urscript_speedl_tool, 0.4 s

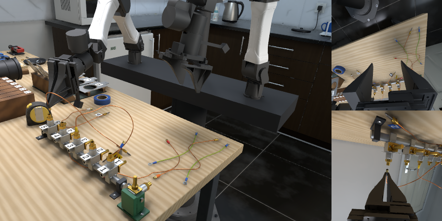R -291 309 659, -27 18 -95, 96 1 -27, 5. L 90 270 757, -18 97 -13, 57 0 -82, 75. Camera 419, 3 43 90, 100 -6 0

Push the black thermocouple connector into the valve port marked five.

speedl(in_tool([0.021, 0.003, 0.006, -0.02, 0.00, 0.00]), a=5) # right
rq_move(255) # right
speedl(in_tool([0.000, 0.000, 0.000, 0.00, 0.00, 0.00]), a=5) # left
rq_move(0) # left
